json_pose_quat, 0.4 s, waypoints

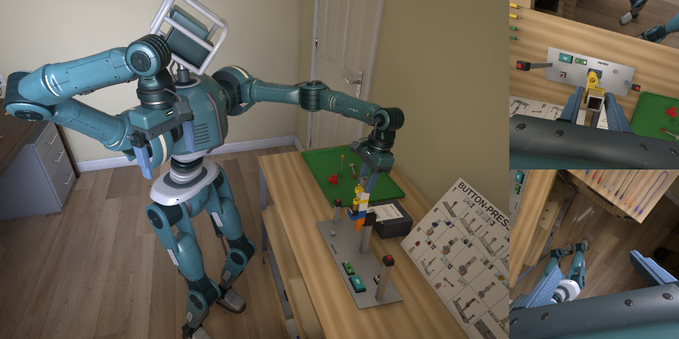R 328 -351 548, 0 0 -100, 0 -100 0, 110. L 610 104 302, -11 -14 -98, -71 70 -2, 36. Base. Camera 824 -741 916, -49 67 -56, 82 57 -4
{"right": {"position": [0.328, -0.351, 0.548], "rotation": [0.000, 1.000, 0.000, 0.000], "gripper": 0.110}, "left": {"position": [0.610, 0.104, 0.302], "rotation": [0.079, 0.384, -0.919, 0.043], "gripper": 0.036}, "base": [0.000, 0.000, 0.000]}

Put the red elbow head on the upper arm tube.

{"right": {"position": [0.328, -0.351, 0.547]}, "left": {"position": [0.614, 0.111, 0.341]}}
